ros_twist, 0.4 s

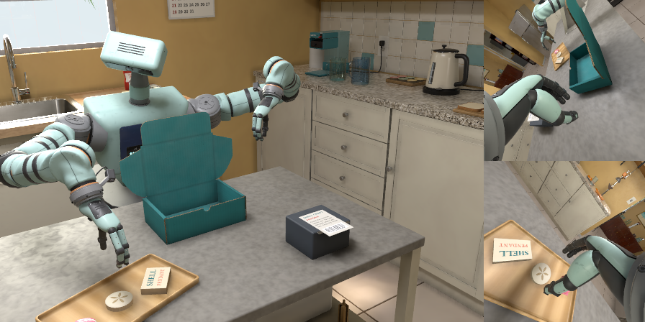R 715 -296 117, -2 0 -100, 98 20 -2, 69, tips 13 -2 104, 18 80 105, 3 80 105. L 458 244 206, 0 0 -100, -51 86 0, 26, tips 13 -20 104, 18 -58 105, 3 -58 105. Base. Camera 1549 -487 605, -80 49 -34, 53 85 -3

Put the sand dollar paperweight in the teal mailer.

right_twist: {linear: {x: 0.035, y: -0.008, z: -0.011}, angular: {x: 0.00, y: 0.00, z: -0.21}}
right_gripper: {position: 0.069}
right_thumb: {thumb_x: 0.000, thumb_y: 0.000, thumb_z: 0.000}
right_index: {index_x: 0.000, index_y: 0.000, index_z: 0.000}
right_middle: {middle_x: 0.000, middle_y: 0.000, middle_z: 0.000}
left_twist: {linear: {x: 0.000, y: 0.001, z: 0.000}, angular: {x: 0.00, y: 0.00, z: 0.00}}
left_gripper: {position: 0.026}
left_thumb: {thumb_x: 0.000, thumb_y: 0.000, thumb_z: 0.000}
left_index: {index_x: 0.000, index_y: 0.000, index_z: 0.000}
left_middle: {middle_x: 0.000, middle_y: 0.000, middle_z: 0.000}
cmd_vel: {linear: {x: 0.000, y: 0.000}, angular: {z: 0.000}}
